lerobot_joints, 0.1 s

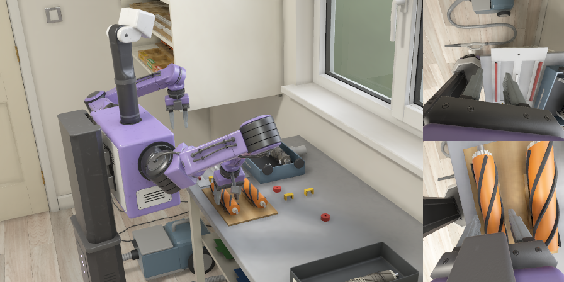R joints 127 41 45 138 -73 -44 12, 333 -68 41, 4 34 -94, 99 -10 0, 60. L joints 150 99 47 129 -32 -138 -22, 356 380 157, 0 0 -100, 94 -33 0, 42. Torso joints 673. Base. Camera -382 -1545 964, 38 84 -40, 90 -44 -6
{"right_j1.pos": 127.0, "right_j2.pos": 40.5, "right_j3.pos": 45.1, "right_j4.pos": 138.0, "right_j5.pos": -72.6, "right_j6.pos": -44.3, "right_j7.pos": 12.4, "right_grip.pos": 64, "left_j1.pos": 150.5, "left_j2.pos": 98.6, "left_j3.pos": 47.0, "left_j4.pos": 129.1, "left_j5.pos": -32.3, "left_j6.pos": -138.2, "left_j7.pos": -22.2, "left_grip.pos": 45, "t1.pos": 672.9, "forward.pos": 0.0, "left.pos": 0.0, "turn_left.pos": 0.0}

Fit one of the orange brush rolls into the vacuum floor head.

{"right_j1.pos": 126.6, "right_j2.pos": 40.2, "right_j3.pos": 44.5, "right_j4.pos": 138.0, "right_j5.pos": -74.2, "right_j6.pos": -43.5, "right_j7.pos": 13.1, "right_grip.pos": 64, "left_j1.pos": 150.5, "left_j2.pos": 98.6, "left_j3.pos": 47.0, "left_j4.pos": 129.0, "left_j5.pos": -32.3, "left_j6.pos": -138.2, "left_j7.pos": -22.3, "left_grip.pos": 45, "t1.pos": 672.9, "forward.pos": 0.0, "left.pos": 0.0, "turn_left.pos": 0.0}
